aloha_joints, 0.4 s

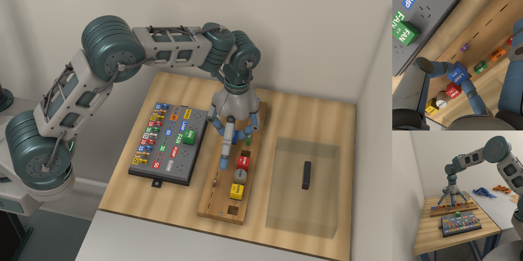R joints 24 -62 36 81 0 63 38, 572 210 881, 0 0 -100, 100 -1 0, 24, tips 0 -22 158, 113 0 147, 0 22 158, -113 0 147. Torso joints 535. Base. Camera 675 -619 1833, -15 64 -75, 97 24 1
[0.415, -1.075, 0.620, 1.415, 0.008, 1.105, 0.658, 0.15, 0.000, -0.022, 0.158, 0.113, 0.000, 0.147, 0.000, 0.022, 0.158, -0.113, 0.000, 0.147, 0.535, 0.000, 0.000, 0.000]

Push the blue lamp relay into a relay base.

[0.485, -1.376, 0.470, 1.668, 0.003, 1.005, 0.894, 0.06, 0.000, -0.018, 0.157, 0.112, 0.000, 0.147, 0.000, 0.016, 0.156, -0.111, 0.000, 0.148, 0.535, 0.000, 0.000, 0.000]
